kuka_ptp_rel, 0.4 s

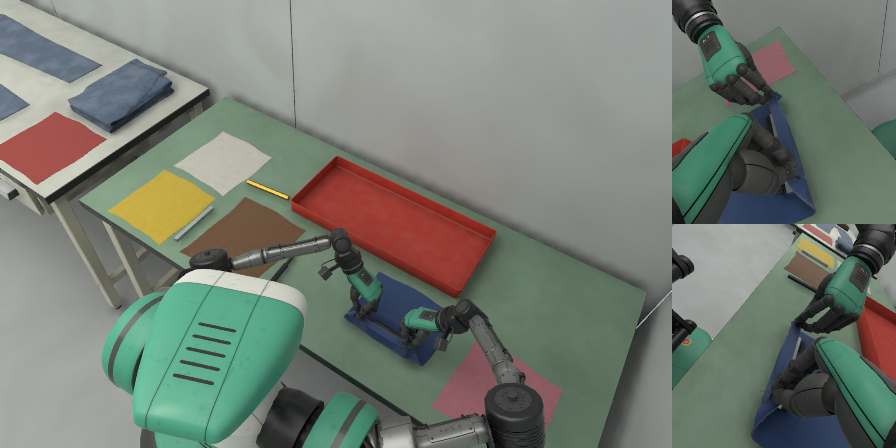R joints -64 126 46 94 146 -51 -72, 455 -197 76, -18 3 -98, 14 99 1, 0, tips 14 41 125, 21 52 126, 5 53 126, -13 47 121, -28 49 109. L joints 67 19 -64 77 90 -77 -40, 472 -44 75, -19 2 -98, 4 100 2, 0, tips 13 -41 124, 22 -49 125, 2 -49 126, -13 -47 122, -28 -49 110. Torso joints 253. Base. Camera -202 -317 1274, 58 31 -76, 49 -87 3

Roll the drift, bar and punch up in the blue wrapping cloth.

R: PTP_REL {A1 -0.72, A2 0.66, A3 0.37, A4 -1.33, A5 0.34, A6 -0.25, A7 -0.58}
R: GRIP(0.1)
L: PTP_REL {A1 0.45, A2 -1.52, A3 0.16, A4 -3.23, A5 0.79, A6 -0.79, A7 -1.28}
